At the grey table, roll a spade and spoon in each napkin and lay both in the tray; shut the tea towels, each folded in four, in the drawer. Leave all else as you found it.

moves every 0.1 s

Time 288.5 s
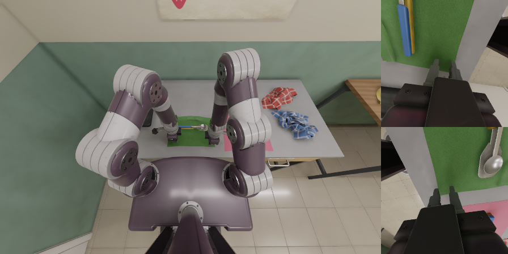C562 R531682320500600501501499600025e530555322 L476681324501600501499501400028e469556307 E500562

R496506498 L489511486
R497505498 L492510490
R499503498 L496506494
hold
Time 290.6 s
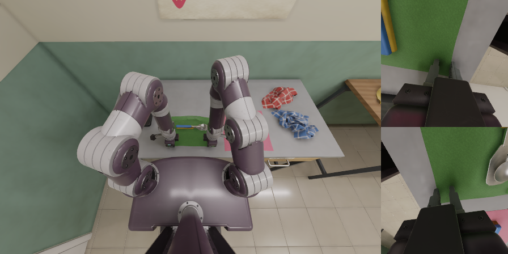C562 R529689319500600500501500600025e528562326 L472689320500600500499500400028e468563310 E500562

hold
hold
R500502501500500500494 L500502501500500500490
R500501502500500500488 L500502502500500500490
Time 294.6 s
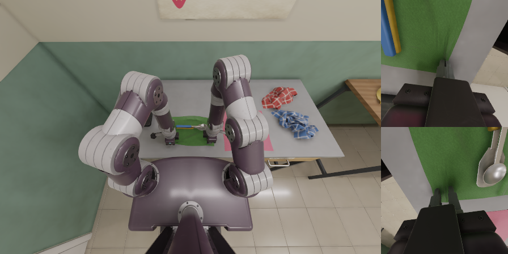C562 R529689324500600499501501600019e529562326 L472689322500600500499500400002e468563311 E500562

hold
hold
hold
R500501500500500500492
R500501501
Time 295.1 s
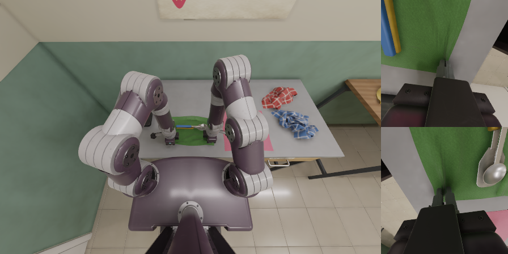C562 R529689324500600499501501600011e529562326 L472689322500600500499500400002e468563311 E500562

hold
hold
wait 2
R500502500501500500497
R500502501501500500497
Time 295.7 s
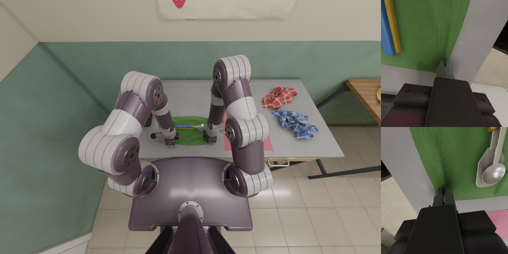C562 R529689325500600500501500600006e529562326 L472689322500600500499500400002e468563311 E500562

R500501501500500500500
hold
hold
R500502500500500500495
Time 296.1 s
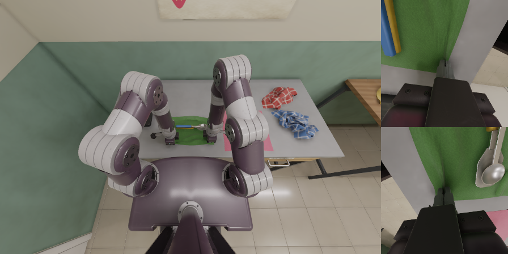C562 R529689325500600499501501600006e529562326 L472689322500600500499500400002e468563311 E500562

hold
R500501500
hold
hold
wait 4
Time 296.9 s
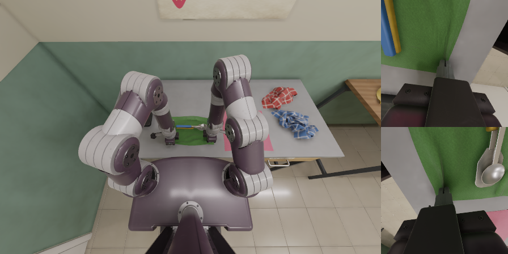C562 R529689325500600499501501600002e529562327 L472689322500600500499500400002e468563311 E500562

hold
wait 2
R500496502e500502500 L500496502e500496503
R501491505501500500500e503491492 L499490505e499491503
R501486507 L499485507e497487500
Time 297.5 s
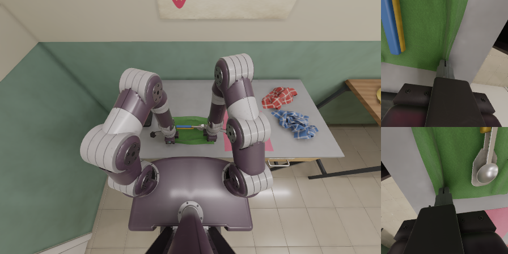C562 R530686326500600500501500600002e530560325 L472686323500600500499500400002e468561311 E500562

R501483507 L499482508
R501482508 L500481510
R501484509e506488487 L499483512498500500500
R502484511e508488487 L498483516e494490500
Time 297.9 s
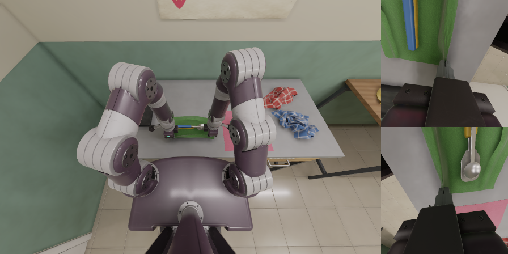C562 R530679331500600500501500600002e532553320 L472678329501600498499498400002e466555309 E500562

R503485512 L498484517498500500500
R502488514 L499488517497500500500
R502492513 L499492517497500501500
R502496513499500500500 L498496517497500501500
